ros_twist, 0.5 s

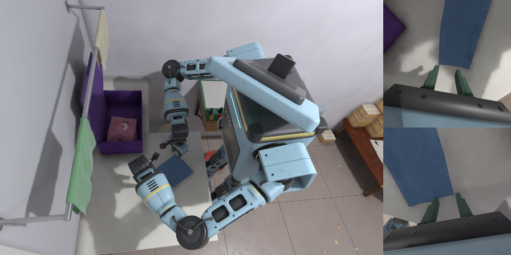R 284 -61 45, -1 3 -100, 57 -82 -3, 40. L 443 100 115, -9 -14 -99, -57 82 -7, 38. Base. Camera 419 498 1139, -18 -54 -82, -98 12 13

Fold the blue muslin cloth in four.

right_twist: {linear: {x: 0.006, y: -0.003, z: -0.050}, angular: {x: 0.00, y: 0.01, z: 0.00}}
right_gripper: {position: 0.040}
left_twist: {linear: {x: 0.000, y: 0.000, z: 0.000}, angular: {x: 0.00, y: 0.00, z: 0.00}}
left_gripper: {position: 0.038}
cmd_vel: {linear: {x: 0.000, y: 0.000}, angular: {z: 0.000}}
